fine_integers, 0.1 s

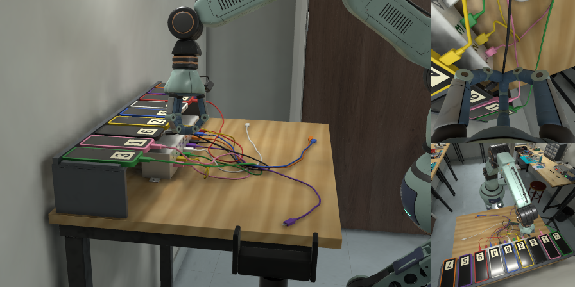R 579 138 110, -2 23 -97, -52 83 21, 0, tips 0 -9 133, 6 4 132, -4 4 133. Base. Camera 321 1302 474, 15 -94 -31, -99 -16 1
57893,13831,10971,-8363,29610,3565,0,0,-902,13265,610,396,13201,-434,373,13284,0,0,0

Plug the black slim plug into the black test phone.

58064,13931,10960,-7967,29691,3552,1083,0,677,11970,-1228,-712,11356,1616,-934,11139,-1,-1,0
